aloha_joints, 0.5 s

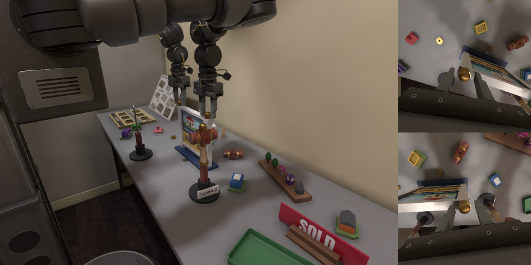R joints 97 13 -103 101 -77 5 172, 496 -95 245, -1 0 -100, 8 -100 0, 45. L joints 120 4 -146 104 -33 18 -173, 517 134 244, 0 0 -100, 6 -100 0, 46. Torso joints 813. Camera 15 -683 489, 55 74 -39, 80 -61 -3
[2.086, 0.067, -2.547, 1.812, -0.572, 0.315, -3.012, 0.42, 1.699, 0.234, -1.805, 1.755, -1.349, 0.093, 3.006, 0.41, 0.813]

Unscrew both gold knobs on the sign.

[2.086, 0.060, -2.557, 1.810, -0.561, 0.316, -3.011, 0.05, 1.687, 0.237, -1.794, 1.755, -1.359, 0.079, 3.004, 0.05, 0.814]
